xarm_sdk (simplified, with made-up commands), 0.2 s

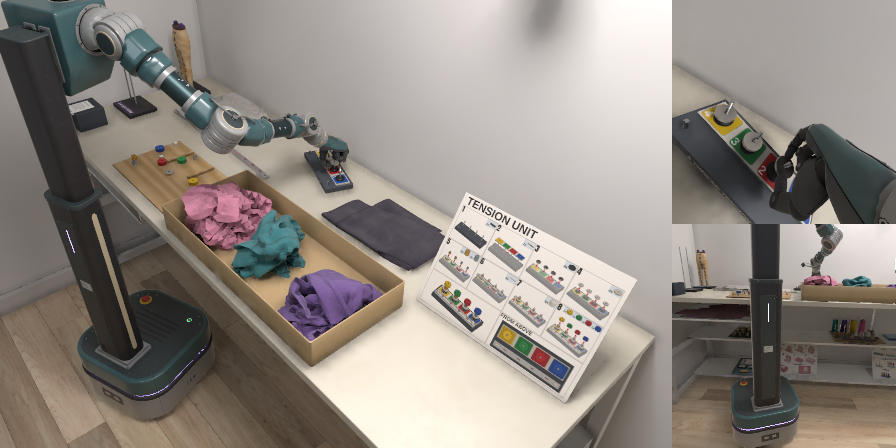R 511 -531 844, 6 -4 -100, 87 -48 7, 14, tips 17 26 106, 17 67 107, 6 45 63, -10 43 56, -22 42 51. Base. Camera -909 -1329 1827, 70 39 -60, 49 -87 0
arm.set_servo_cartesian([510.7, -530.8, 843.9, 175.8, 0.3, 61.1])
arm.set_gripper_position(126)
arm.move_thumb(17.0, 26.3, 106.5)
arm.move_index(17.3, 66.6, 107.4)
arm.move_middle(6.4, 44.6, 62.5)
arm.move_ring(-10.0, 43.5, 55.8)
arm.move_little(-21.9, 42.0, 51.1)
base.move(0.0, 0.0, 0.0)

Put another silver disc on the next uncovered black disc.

arm.set_servo_cartesian([510.9, -530.3, 833.5, 175.9, 0.3, 61.2])
arm.set_gripper_position(0)
arm.move_thumb(17.8, 32.0, 103.6)
arm.move_index(18.4, 59.3, 104.9)
arm.move_middle(6.4, 44.7, 62.4)
arm.move_ring(-10.3, 42.9, 55.8)
arm.move_little(-21.4, 41.7, 51.1)
base.move(0.1, 0.0, 0.0)
